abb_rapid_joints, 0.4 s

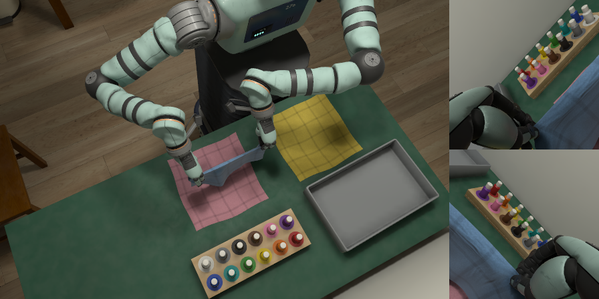R joints -7 63 22 135 86 -95 57, 374 -382 152, -1 1 -100, 100 2 -1, 0, tips 17 39 101, 18 49 105, 7 48 105. L joints 96 3 -76 96 94 -128 155, 374 -165 153, -1 0 -100, -100 -2 1, 0, tips 17 -38 103, 18 -46 107, 4 -29 98. Torso joints 227. Base. Camera 684 -459 1152, -32 17 -93, 44 90 1
T_ROB_R: MoveAbsJ [-7.1,62.8,22.3,135.4,85.9,-94.8,57.2], vmax, fine, tool0;
T_ROB_R: g_MoveTo 0.0;
T_ROB_R: Set_thumb [17.0,39.2,101.3];
T_ROB_R: Set_index [17.9,49.1,105.1];
T_ROB_R: Set_middle [7.0,47.6,104.5];
T_ROB_L: MoveAbsJ [95.9,2.5,-76.2,95.9,94.2,-127.9,155.3], vmax, fine, tool0;
T_ROB_L: g_MoveTo 0.0;
T_ROB_L: Set_thumb [16.7,-38.3,103.3];
T_ROB_L: Set_index [18.4,-46.5,106.5];
T_ROB_L: Set_middle [4.2,-29.0,97.8];
Set_torso [226.8];
Set_base [0.0,0.0,0.0];

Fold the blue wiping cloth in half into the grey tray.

T_ROB_R: MoveAbsJ [-5.7,63.3,20.4,136.1,85.2,-95.8,59.6], vmax, fine, tool0;
T_ROB_R: Set_thumb [18.3,67.1,82.4];
T_ROB_R: Set_index [16.0,24.1,91.6];
T_ROB_R: Set_middle [4.6,35.7,98.2];
T_ROB_L: MoveAbsJ [95.3,3.8,-76.3,97.6,94.4,-128.4,155.8], vmax, fine, tool0;
T_ROB_L: Set_thumb [19.0,-71.8,80.0];
T_ROB_L: Set_index [14.6,-17.0,89.2];
T_ROB_L: Set_middle [4.2,-28.8,97.6];
Set_base [0.0,0.1,0.0];
